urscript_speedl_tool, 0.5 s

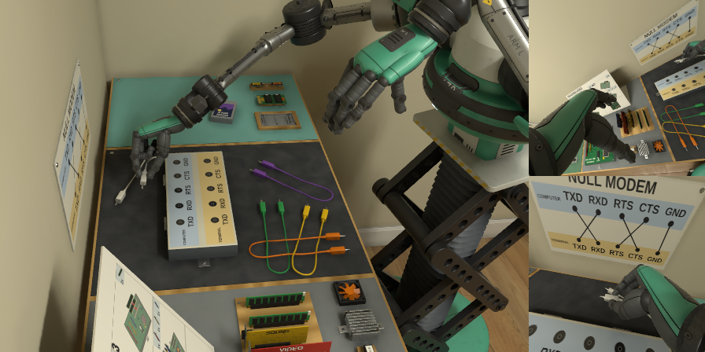R -208 743 918, -15 84 -52, -99 -17 0, 0, tips 15 37 124, 16 58 125, 6 44 67, -10 40 59, -21 40 53. L 176 413 677, 0 100 0, 93 0 37, 96, tips 15 12 123, 21 -106 124, 4 -106 125, -13 -107 122, -28 -104 102. Base. Camera 1629, 4 63 78, 100 -7 0

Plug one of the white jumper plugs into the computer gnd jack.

speedl(in_tool([-0.018, -0.035, -0.071, -0.03, -0.70, -1.01]), a=5) # right
rq_move(255) # right
set_thumb([-0.001, -0.008, 0.004]) # right
set_index([-0.001, 0.010, 0.006]) # right
set_middle([0.000, 0.002, -0.006]) # right
set_ring([-0.001, 0.004, -0.005]) # right
set_little([-0.001, 0.002, -0.002]) # right
speedl(in_tool([0.000, 0.000, 0.000, 0.00, 0.00, 0.00]), a=5) # left
rq_move(0) # left
set_thumb([0.000, 0.000, 0.000]) # left
set_index([0.000, 0.000, 0.000]) # left
set_middle([0.000, 0.000, 0.000]) # left
set_ring([0.000, 0.000, 0.000]) # left
set_little([0.000, 0.000, 0.000]) # left
set_base([0.000, 0.000, 0.000])
